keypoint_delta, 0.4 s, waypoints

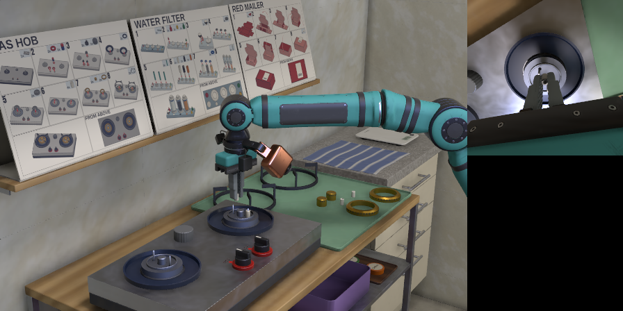R 6 674 1710, 0 100 1, 72 -1 69, 10. Camera 831, 0 31 95, 100 0 0

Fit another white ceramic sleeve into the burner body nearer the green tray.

R492504493505500505491501493
